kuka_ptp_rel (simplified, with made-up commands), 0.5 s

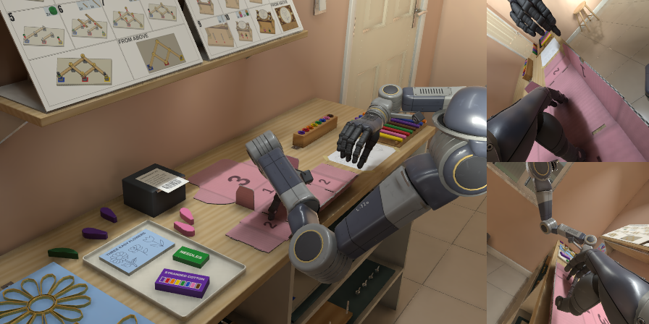R joints 67 69 -96 93 141 -63 -86, 409 -109 113, -1 58 -82, -2 82 58, 50, tips 15 14 124, 21 79 126, 4 80 125, -12 80 122, -28 82 109. L joints 31 50 -61 78 73 -77 -61, 514 63 15, 13 -2 -99, 0 100 -2, 96, tips 14 9 122, 20 -101 125, 5 -107 125, -12 -106 122, -28 -104 102. Torso joints 540. Base. Camera -114 1087 727, 54 -72 -44, -80 -60 2

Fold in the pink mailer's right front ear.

R: PTP_REL {A1 0.44, A2 -1.92, A3 -0.55, A4 -3.24, A5 -0.52, A6 -3.87, A7 -3.19}
R: GRIP(50.3)
L: GRIP(82.8)
L: SET_thumb({thumb_x 1.2, thumb_y -0.1, thumb_z 0.5})
L: SET_index({index_x 0.9, index_y 0.8, index_z 0.6})
L: SET_middle({middle_x -1.1, middle_y 1.4, middle_z -0.4})
